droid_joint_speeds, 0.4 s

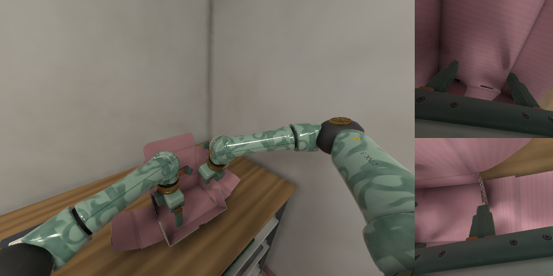R joints 114 52 -115 108 96 -68 65, 562 -249 67, 37 9 -93, 24 -97 0, 0. L joints 85 -9 -76 62 107 -119 27, 518 -89 33, 2 1 -100, -99 -16 -2, 89. Torso joints 268. Base. Camera 176 -43 484, 79 -42 -44, -47 -88 0

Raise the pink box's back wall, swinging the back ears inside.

[-0.01, 0.01, 0.00, 0.00, -0.01, 0.01, 0.00, 1.00, 0.25, 0.32, -0.12, 0.89, 0.32, -0.21, 0.58, 0.02, 0.000, 0.000, 0.000, 0.000]
